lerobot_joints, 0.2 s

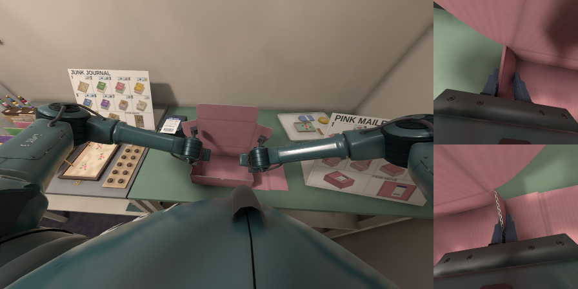R joints 82 21 -123 99 -140 57 101, 482 -78 23, 48 2 -88, 4 -100 0, 2. L joints 74 36 -110 108 -144 70 91, 465 151 43, 47 9 -88, 3 -100 -8, 30. Torso joints 453. Base. Head 9 50. Camera 104 12 577, 64 10 -76, 16 -99 0
{"right_j1.pos": 81.7, "right_j2.pos": 21.4, "right_j3.pos": -122.8, "right_j4.pos": 98.9, "right_j5.pos": -139.9, "right_j6.pos": 57.4, "right_j7.pos": 101.4, "right_grip.pos": 2, "left_j1.pos": 73.9, "left_j2.pos": 36.4, "left_j3.pos": -110.0, "left_j4.pos": 108.4, "left_j5.pos": -143.9, "left_j6.pos": 70.0, "left_j7.pos": 91.2, "left_grip.pos": 27, "t1.pos": 453.2, "forward.pos": 0.0, "left.pos": 0.0, "turn_left.pos": 0.0, "pan.pos": 9.1, "tilt.pos": 49.8}

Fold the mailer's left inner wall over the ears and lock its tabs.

{"right_j1.pos": 80.5, "right_j2.pos": 21.3, "right_j3.pos": -123.4, "right_j4.pos": 98.8, "right_j5.pos": -143.9, "right_j6.pos": 56.8, "right_j7.pos": 102.9, "right_grip.pos": 0, "left_j1.pos": 73.4, "left_j2.pos": 39.7, "left_j3.pos": -109.1, "left_j4.pos": 109.0, "left_j5.pos": -144.1, "left_j6.pos": 65.9, "left_j7.pos": 90.8, "left_grip.pos": 18, "t1.pos": 452.3, "forward.pos": 0.0, "left.pos": 0.2, "turn_left.pos": 0.0, "pan.pos": 9.1, "tilt.pos": 49.8}
